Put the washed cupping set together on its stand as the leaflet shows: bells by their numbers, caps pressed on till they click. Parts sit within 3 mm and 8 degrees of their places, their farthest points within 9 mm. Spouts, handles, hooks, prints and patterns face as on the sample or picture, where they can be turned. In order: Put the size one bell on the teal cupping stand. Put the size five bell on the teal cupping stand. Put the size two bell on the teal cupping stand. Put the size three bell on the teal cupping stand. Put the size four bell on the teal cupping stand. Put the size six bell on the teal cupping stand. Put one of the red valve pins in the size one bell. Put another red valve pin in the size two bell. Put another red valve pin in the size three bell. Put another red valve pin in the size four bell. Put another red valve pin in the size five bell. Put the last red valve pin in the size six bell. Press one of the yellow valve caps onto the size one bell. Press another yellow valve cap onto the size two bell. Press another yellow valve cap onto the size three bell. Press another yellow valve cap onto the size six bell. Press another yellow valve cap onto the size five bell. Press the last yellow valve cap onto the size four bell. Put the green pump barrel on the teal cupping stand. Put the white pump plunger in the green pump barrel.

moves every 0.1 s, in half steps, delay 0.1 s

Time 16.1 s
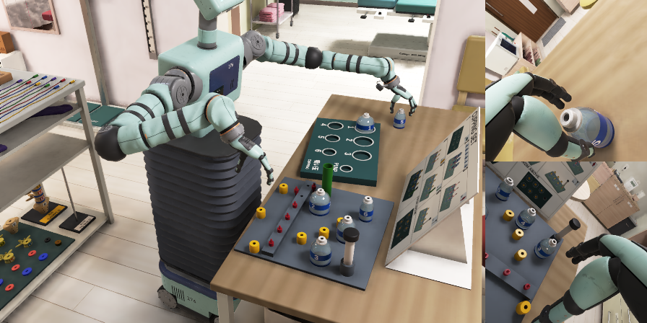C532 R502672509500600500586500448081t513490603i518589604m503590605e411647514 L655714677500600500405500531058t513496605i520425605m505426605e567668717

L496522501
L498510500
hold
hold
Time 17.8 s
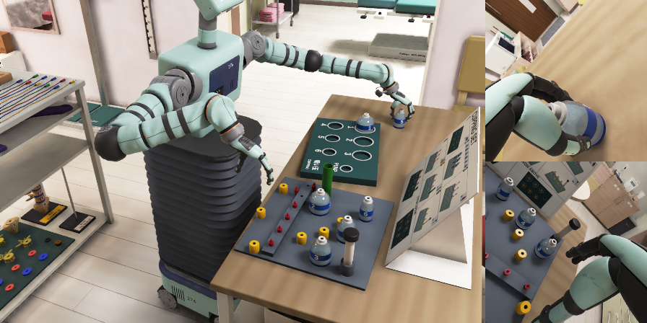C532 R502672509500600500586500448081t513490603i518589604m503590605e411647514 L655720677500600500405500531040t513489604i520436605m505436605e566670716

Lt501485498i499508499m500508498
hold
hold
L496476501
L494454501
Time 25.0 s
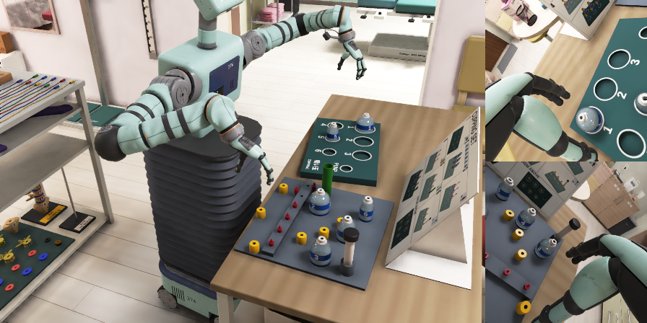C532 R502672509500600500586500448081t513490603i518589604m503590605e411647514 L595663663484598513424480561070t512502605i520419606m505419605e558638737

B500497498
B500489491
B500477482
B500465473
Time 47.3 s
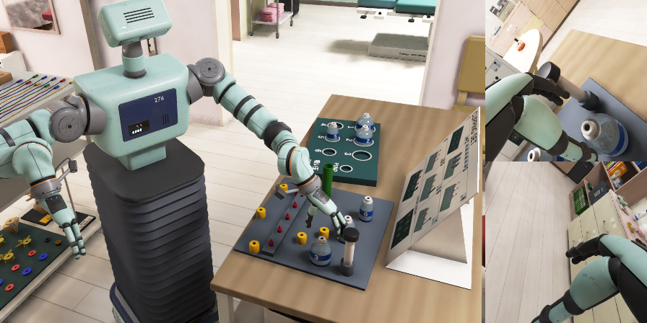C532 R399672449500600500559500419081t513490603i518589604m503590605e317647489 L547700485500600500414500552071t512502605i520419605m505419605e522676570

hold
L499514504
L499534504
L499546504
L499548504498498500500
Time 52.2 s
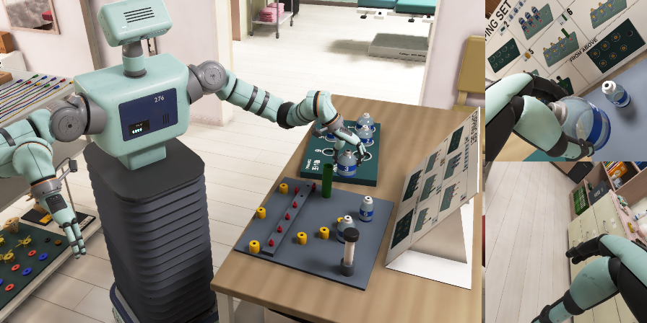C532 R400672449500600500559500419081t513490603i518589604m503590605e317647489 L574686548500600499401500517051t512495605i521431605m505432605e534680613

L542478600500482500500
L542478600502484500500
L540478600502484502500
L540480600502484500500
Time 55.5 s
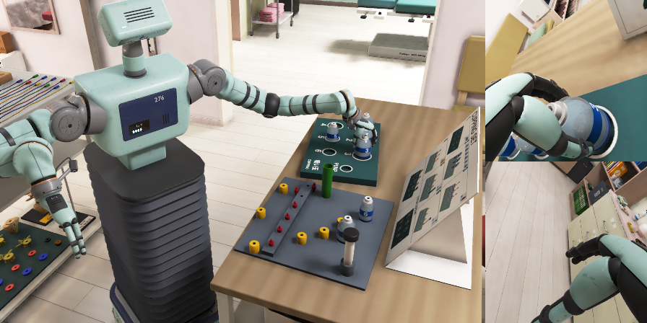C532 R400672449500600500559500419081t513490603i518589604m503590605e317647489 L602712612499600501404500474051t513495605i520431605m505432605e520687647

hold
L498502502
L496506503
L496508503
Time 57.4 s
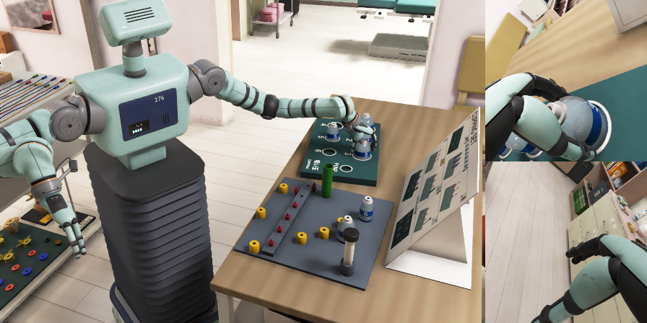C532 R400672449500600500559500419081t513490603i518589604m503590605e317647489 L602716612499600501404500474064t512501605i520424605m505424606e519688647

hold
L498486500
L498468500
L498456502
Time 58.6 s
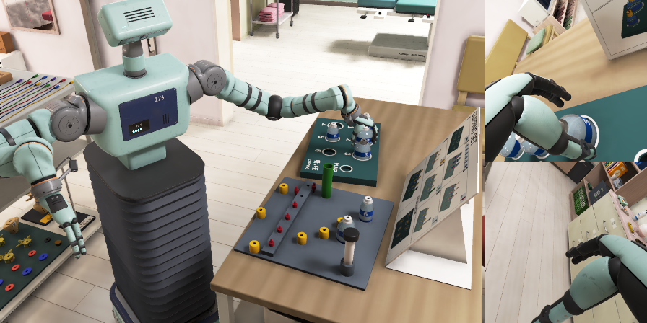C532 R400672449500600500559500419081t513490603i518589604m503590605e317647489 L598702599500600501403500475062t513498605i520423606m505422605e524686641

L468490402498510500500m500499500
L466490403498510500500
L466490403498508500500
L466490403498508500500
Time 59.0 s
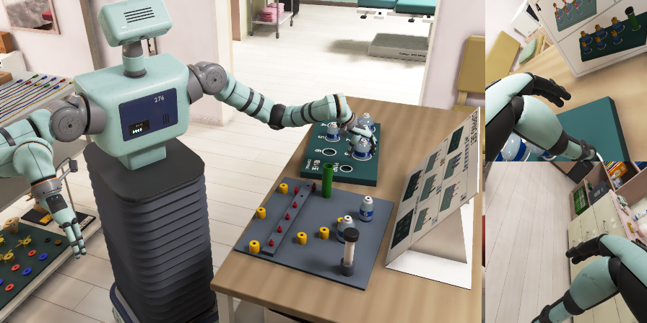C532 R400672449500600500559500419081t513490603i518589604m503590605e317647489 L591701577500600501402500482064t513499605i520422606m505422605e526689628

L466490403500510500500
L468492402500510500500
L468492402498508500500
L467490405498508500500e501492431
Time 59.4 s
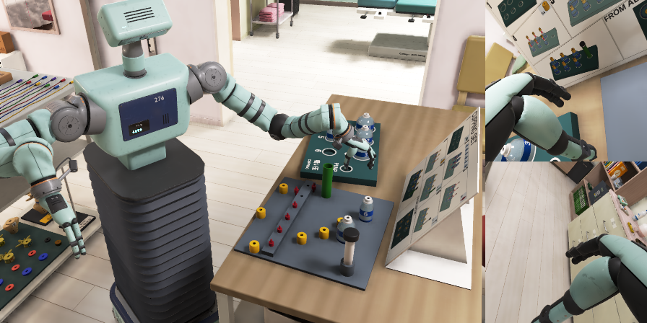C532 R400672449500600500559500419081t513490603i518589604m503590605e317647489 L584699555500600501401500488064t513499605i520422606m505422605e527691611

L467490405498510500500e501486433
L469492404498510500500e499484431
L469492404498508498500e494482428
L467492405498508498500e492478430
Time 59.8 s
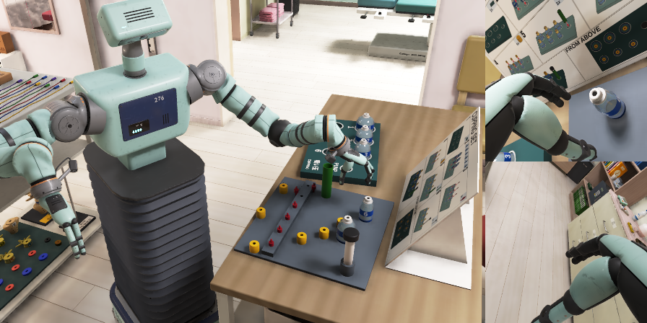C532 R400672449500600500559500419081t513490603i518589604m503590605e317647489 L577698534500600501400500495064t513499605i520422606m505422605e527688596

L467494405498510500500e493474432
L470498412498508500500e491474436
L475500425500506500500e491474445
L481504445
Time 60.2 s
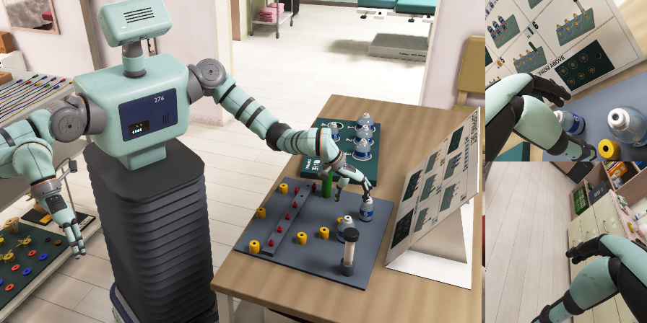C532 R399672449500600500559500419081t513490603i518589604m503590605e317647489 L570698513500600501400500501064t513499605i520422606m505422605e524683581

L487510466498502500500
L493510483
hold
hold
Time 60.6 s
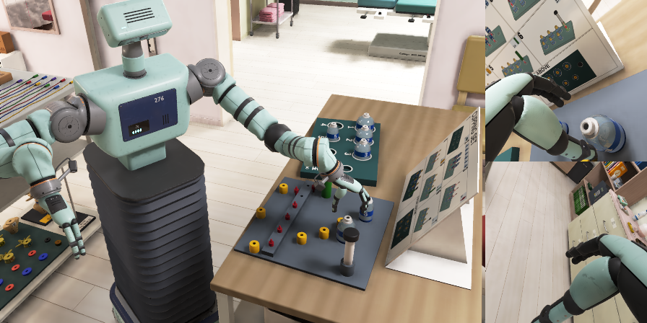C532 R399672449500600500559500419081t513490603i518589604m503590605e317647489 L567700506500600500400500502064t513499605i520422606m505422605e523680574

hold
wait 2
L501498504
L501498506
hold
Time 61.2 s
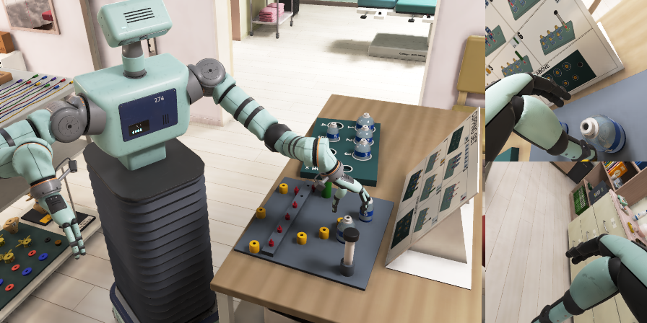C532 R399672449500600500559500419081t513490603i518589604m503590605e317647489 L567700506500600500400500502064t513499605i520422606m505422605e523681575

hold
hold
L498514502
L498532502
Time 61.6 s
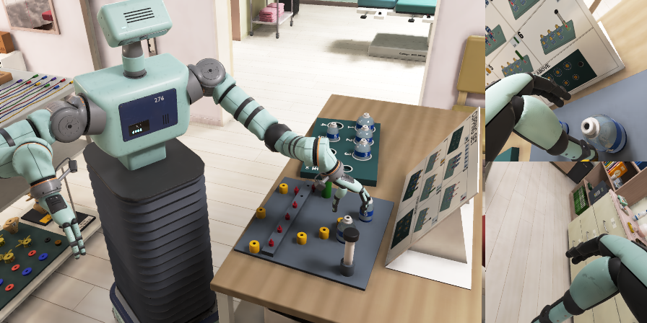C532 R399672449500600500559500419081t513490603i518589604m503590605e317647489 L568701506500600500400500502064t513499605i520422606m505422605e523681575

L499546504
L501550504
L500544502
L498536502
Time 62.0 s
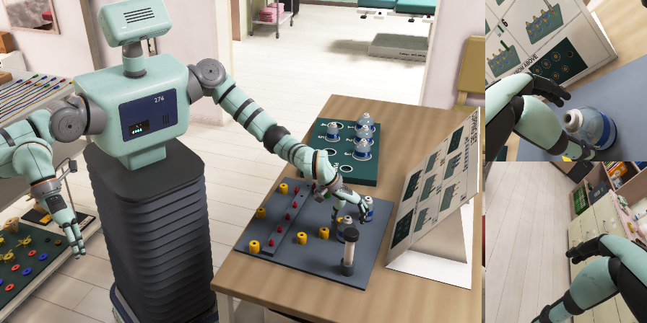C532 R399672449500600500559500419081t513490603i518589604m503590605e317647489 L568711506500600500400500502064t513499605i520422606m505422605e522684577

L498528502
L499520504
L501510504
hold
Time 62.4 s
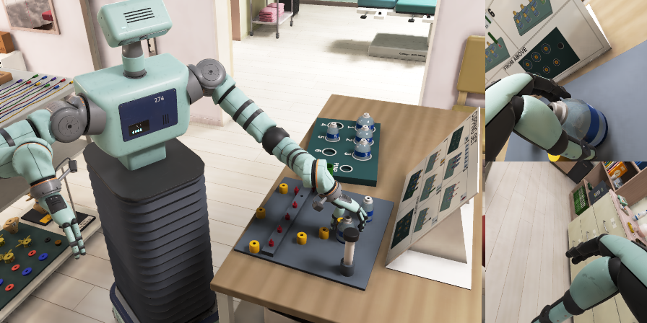C532 R399672449500600500559500419081t513490603i518589604m503590605e317647489 L567717506500600500400500502064t513499605i520422606m505422605e521685578

hold
L498496502i500501500m500503500
Lt500498500i500503500m500505500
Lm500505500
Li500503500m500505500
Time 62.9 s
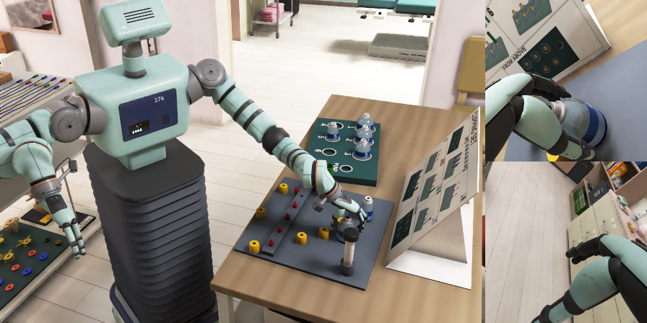C532 R399672449500600500559500419081t513490603i518589604m503590605e317647489 L567717506500600500400500502062t513498605i520423606m505424605e521685578

Lt500498500i500503500m500505500
Li500503500m500505500
Li500503500m500505500
Lt500498500i500503500m500505500
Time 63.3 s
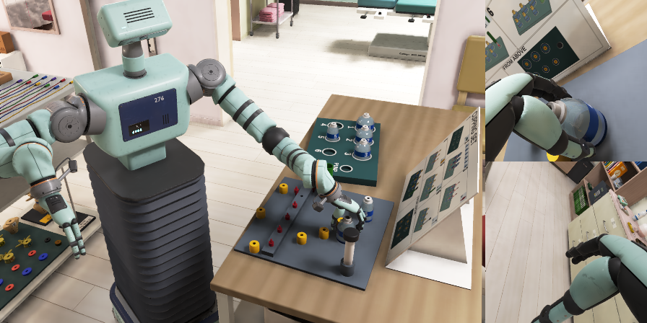C532 R399672449500600500559500419081t513490603i518589604m503590605e317647489 L567717506500600500400500502055t513496605i520427606m505431605e521685578

Li500503500m500505500
Li500504500m500505500
Lt500503500i500504500m500501500
Li500504500
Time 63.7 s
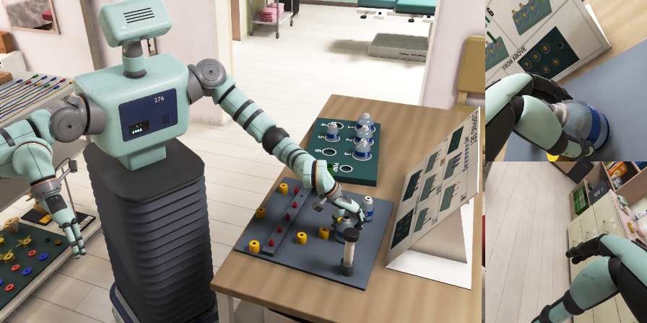C532 R399672449500600500559500419081t513490603i518589604m503590605e317647489 L567717506500600500400500502050t513495605i520431606m505435606e521685578

Lt500503499i500505499
Lt500503500i500506500
Lt500502500i500505500m500499500
Li500505500
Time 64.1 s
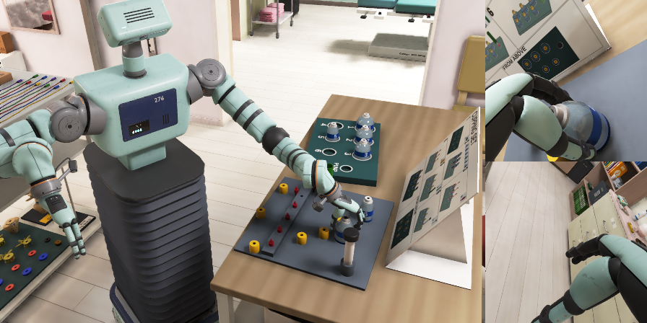C532 R399672449500600500559500419081t513490603i518589604m503590605e317647489 L567717506500600500400500502050t513499605i520437605m505436606e521685578

Lt500502500i500506500
Lt500501500i500501500m500501500
Lt500494500i499502499m500504499
Lt501487501i499503499m500506499
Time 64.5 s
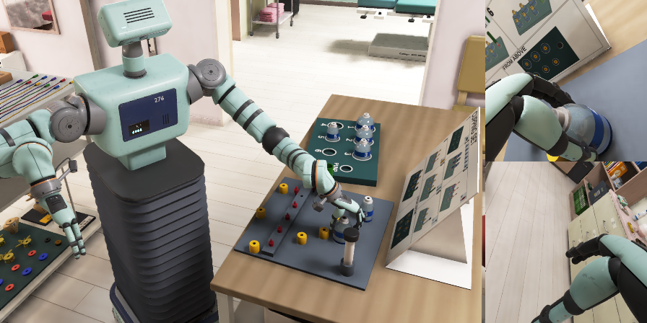C532 R399672449500600500559500419081t513490603i518589604m503590605e317647489 L567717506500600500400500502051t513502605i520441606m505435606e521685578

Lt501485500i499506498m500506498
Lt501488501
Lt500488500i499510498m500505499
hold
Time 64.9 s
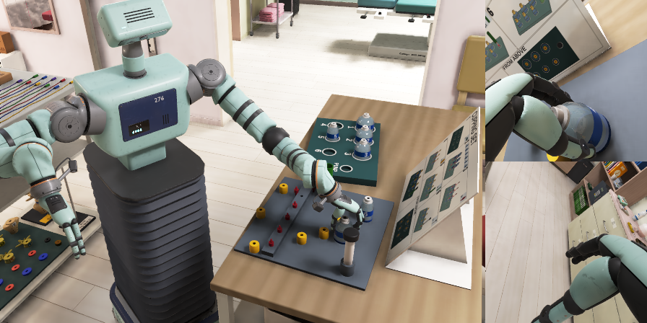C532 R399672449500600500559500419081t513490603i518589604m503590605e317647489 L567717506500600500400500502045t513497605i520440605m505439604e521685578

hold
L501476504t501487500i499508498
L501454504e507486496
L500430508e511480496
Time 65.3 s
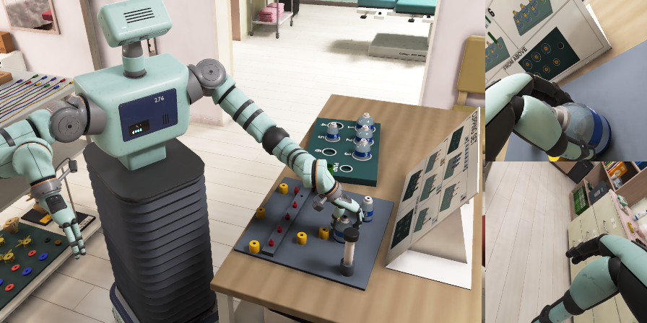C532 R399672449500600500559500419081t513490603i518589604m503590605e317647489 L568716506500600500400500502045t512498605i520441605m505440605e521685578

L500410518
L502400532
L506404550
L508418572
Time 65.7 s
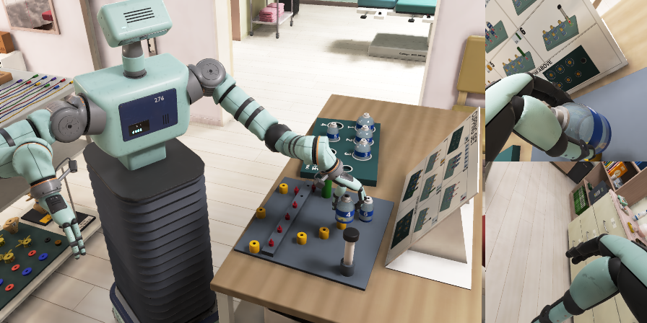C532 R399672449500600500559500419081t513490603i518589604m503590605e317647489 L568698510500600500400500502045t512498605i520441605m505440605e523682577

L512436589
L512460604e502526540
L514480611502498500500
L514490613t502487500
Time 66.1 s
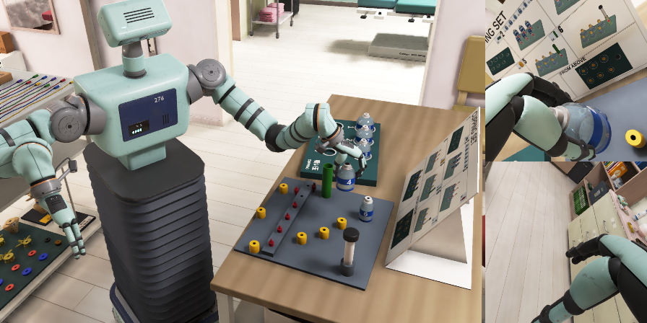C532 R399672449500600500559500419081t513490603i518589604m503590605e317647489 L570684528500600499400500502045t512498605i520441605m505440605e524686583

L514496613
L514498613e493528556
L515498615
L513498616500498502500e485526538
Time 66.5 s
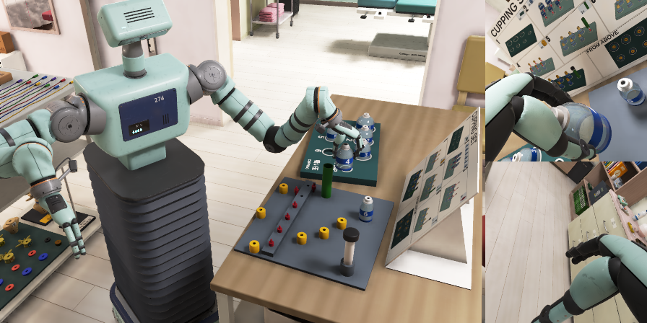C532 R399672449500600500559500419081t513490603i518589604m503590605e317647489 L574683552500600499400500502045t513498605i520441605m505440605e522693595

L512500614e480526522
L512500612e485520525
L514498613e494512542
L514498613e499506559
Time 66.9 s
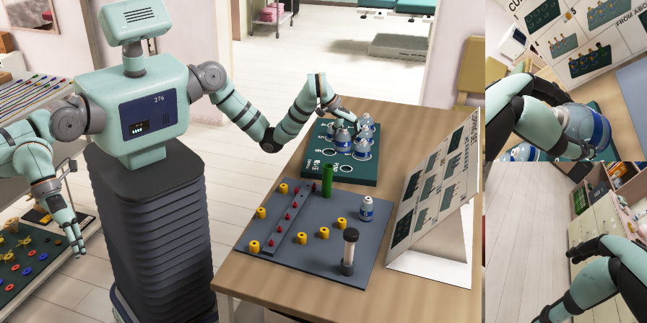C532 R400672449500600500559500419081t513490603i518589604m503590605e317647489 L577683576500600498400500501045t513498605i520441605m505440605e519698602

L512498614502498500500e502502571
L512496614e501498575
L512496614e498492592
L512496612e491482620
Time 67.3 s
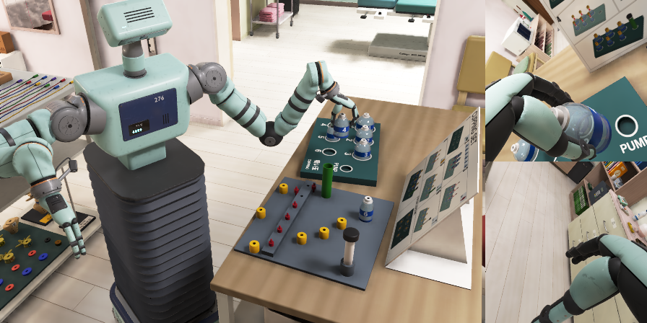C532 R400672449500600500559500419081t513490603i518589604m503590605e317647489 L580683601500600499400500501045t513498605i520441605m505440605e519699617

L512498612e482474628
L512496612500498500500e479474602
L512494612
L514496609
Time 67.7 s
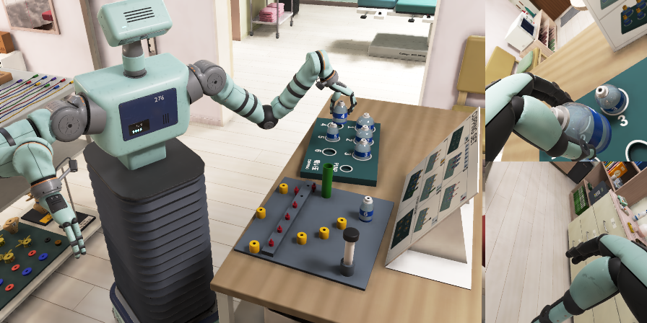C532 R400672449500600500559500419081t513490603i518589604m503590605e317647489 L583683625499600499400499500045t513498605i520441605m505440605e516694642

L514498609
L512506610
L511518608
L509540598502498500500
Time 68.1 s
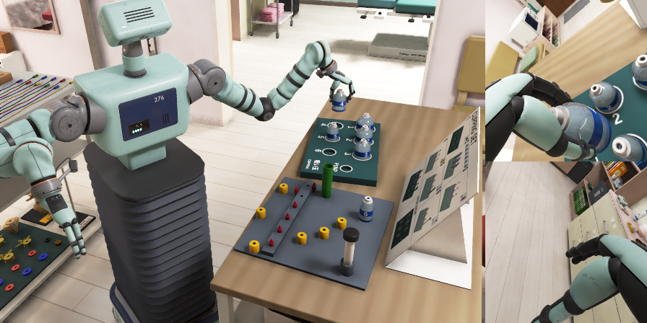C532 R400672449500600500559500419081t513490603i518589604m503590605e317647489 L587683649499600499400499500045t513498605i520441605m505440605e514691650

L506558584
L506570562e480520500
L504576540
L500570520
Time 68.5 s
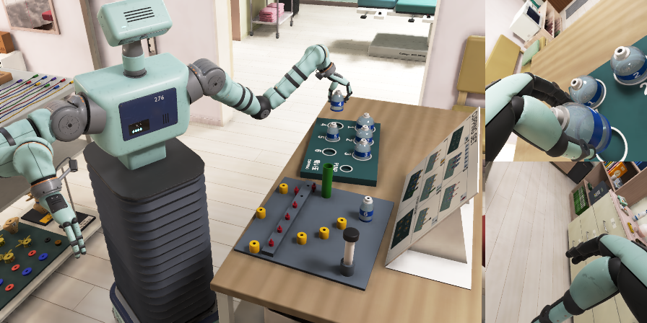C532 R400672449500600500559500419081t513490603i518589604m503590605e317647489 L589695668499600499400499499045t513498605i520441605m505440605e510693653

L498558509
L499540504
L498526502
L498514500
